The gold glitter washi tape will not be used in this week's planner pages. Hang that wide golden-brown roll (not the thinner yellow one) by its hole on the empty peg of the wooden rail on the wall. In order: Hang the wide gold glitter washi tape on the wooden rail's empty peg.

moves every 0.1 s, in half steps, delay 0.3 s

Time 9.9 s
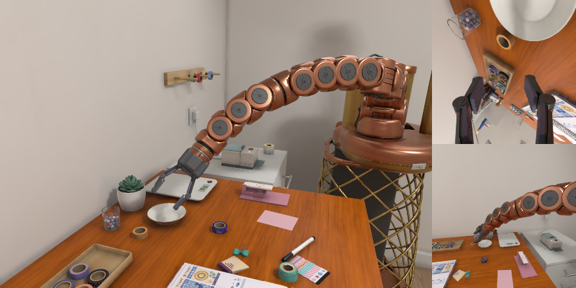C517 R468593436440568457580554474058e556524482

R478520516472530481500
R474526516477528484500
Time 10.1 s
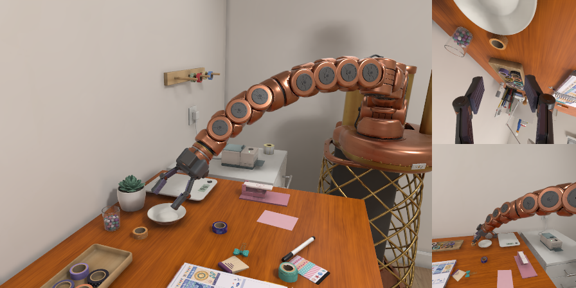C517 R467593436440568458576531443058e557525482

R474524516480524487500
R484518510485518490500
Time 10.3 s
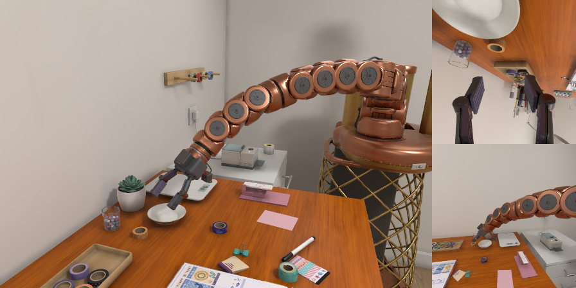C517 R466594437440568457570517430058e556526482

R492514507490510493500
hold
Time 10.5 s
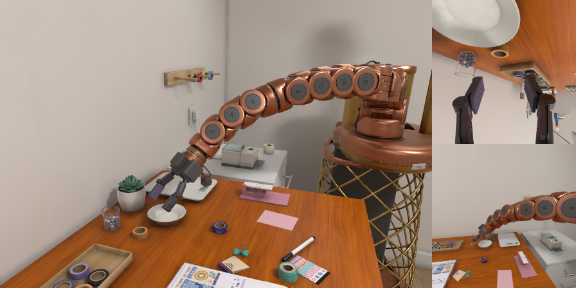C517 R462597439440568458563507423058e554530482

hold
hold
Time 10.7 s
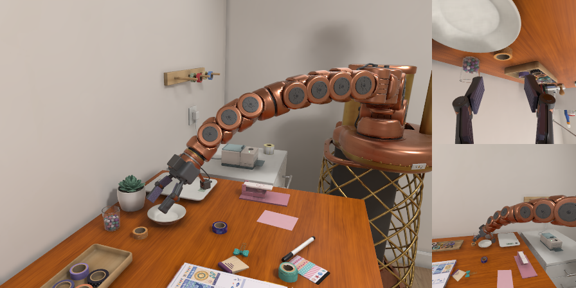C517 R461599440440568458559501419058e552533483

hold
R490512493
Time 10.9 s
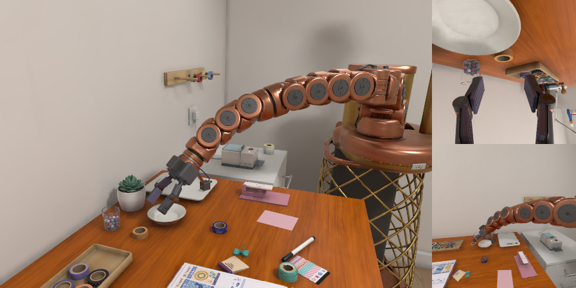C517 R461599440441568457558500419058e552534483

R480526487
R467542481
R464550474
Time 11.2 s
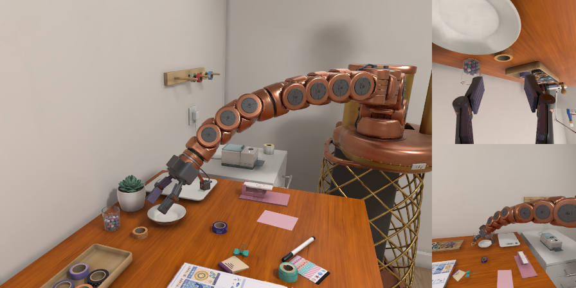C517 R461599440441568457558500419058e552533483

R466546475e463562506
R473536482e472544510
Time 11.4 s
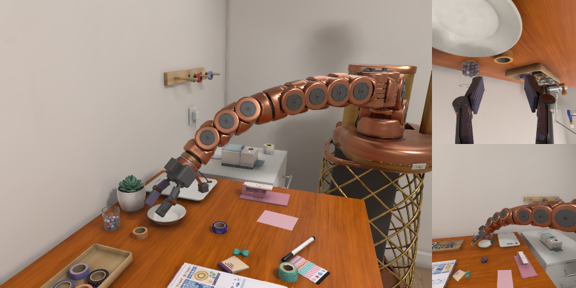C517 R459602439441568458558500419058e550538482

R480526487e479552514
R486528488e487564516
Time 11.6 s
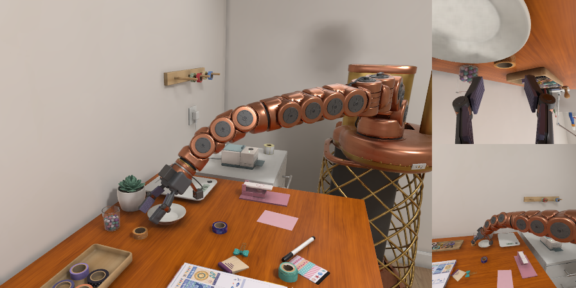C517 R455607437441569458558500419058e548548481

R489508494e494540512
hold
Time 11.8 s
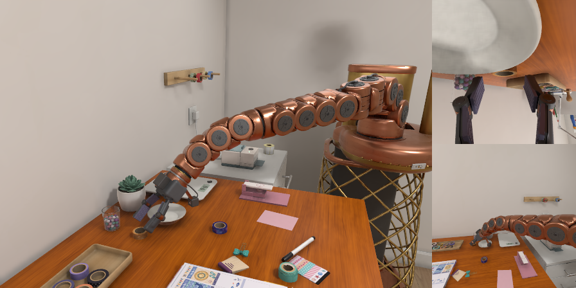C517 R452610435440568458558500418058e544552482

R499500497
hold
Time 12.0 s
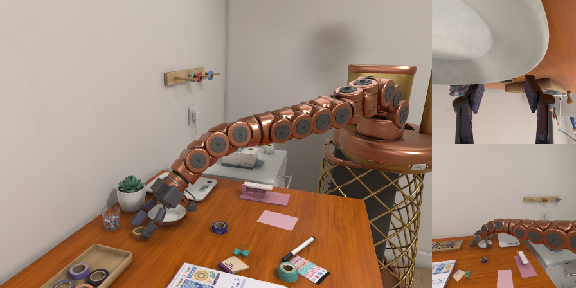C517 R451613433441569458558500419058e543558483

hold
R500498500
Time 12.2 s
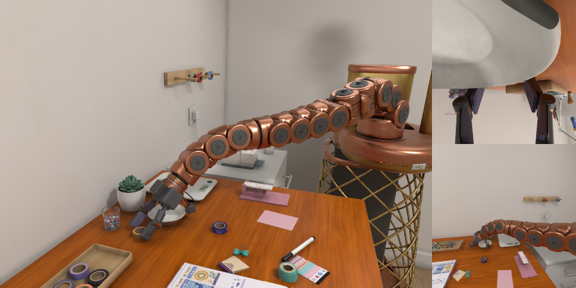C517 R451614433441568458558500419058e542561484

R499500502499500502475
R500500500
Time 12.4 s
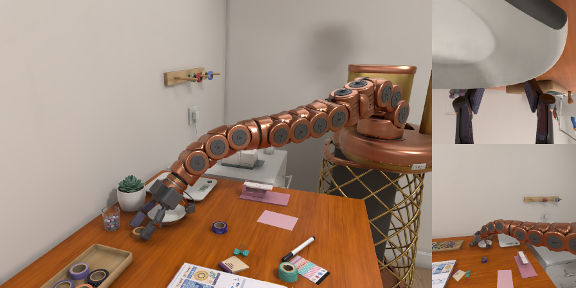C517 R450614433441568458558500419058e542561484

hold
hold
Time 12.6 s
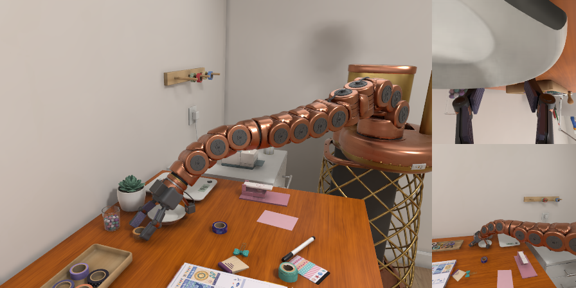C517 R450614433441568457558500419058e542561484

hold
hold
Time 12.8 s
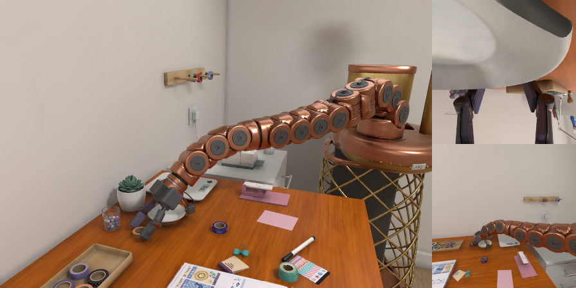C517 R450614433440568457558500419054e542561484

hold
R500500500500500500495
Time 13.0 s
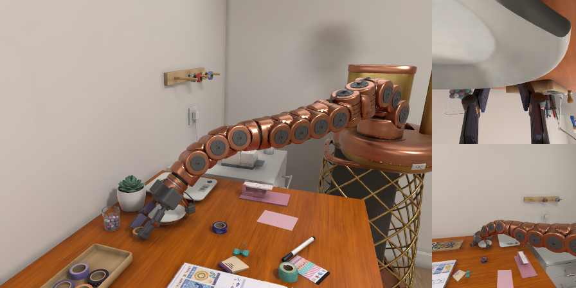C517 R450614433440568457558500419038e542561484

hold
Re496486500
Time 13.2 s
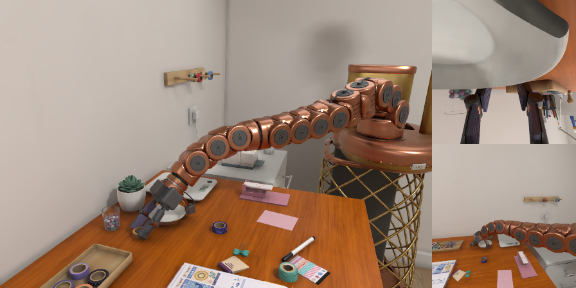C517 R450614433440568457558500419037e542561484

Re493476501
Re495476502
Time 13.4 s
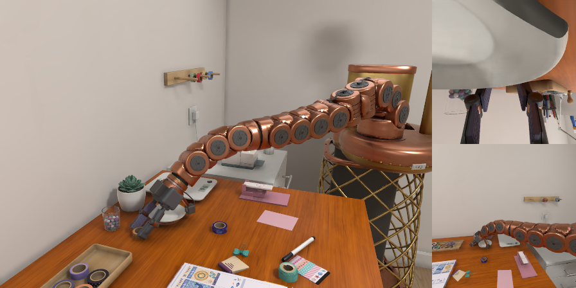C517 R450614433440568457558500419037e542561484

Re493480505
R504488505503500499500
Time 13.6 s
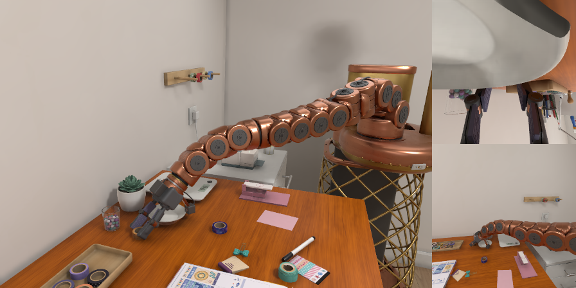C517 R450614433440568457558500419037e542560484

R510466507
R512440511504500502500
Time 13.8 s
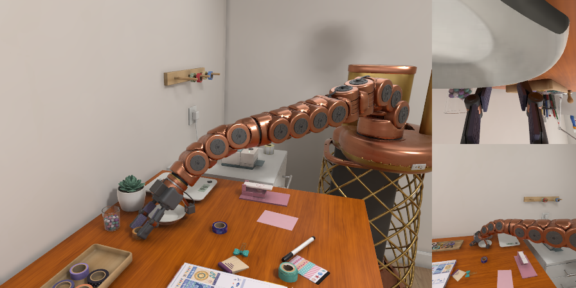C517 R450614433440567457558500419037e542558484

R519432519506498501500e513400496
R521422520508496502500
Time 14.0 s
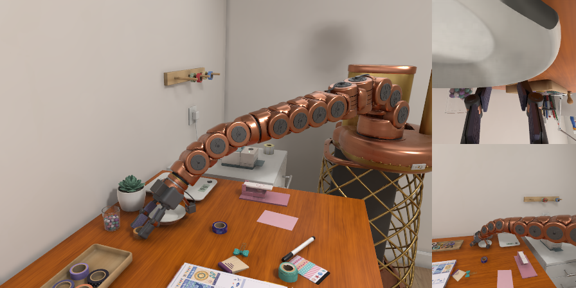C517 R451612433440568457558501419037e541554484

R525418526509496505500
R523416534511494508500
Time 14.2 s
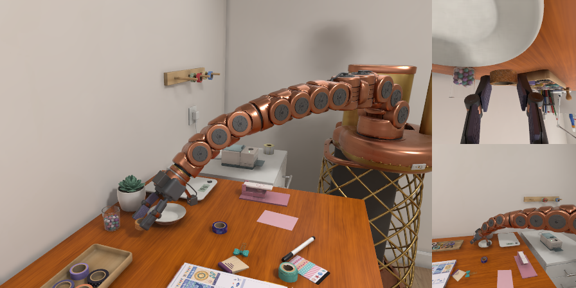C517 R452606435439568458558502419037e541544484

R523418546517492511500
R520420560521490516500
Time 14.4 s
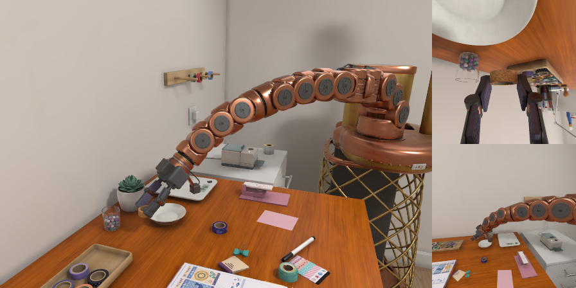C517 R454598437439568459559505420037e543534485

R521424572524486519500
R522428579527486521500
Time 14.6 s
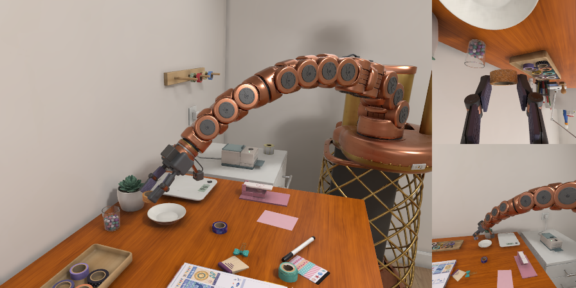C517 R457589441437567460561511421037e545523487

R523434586529486522500
R524436587529486522500
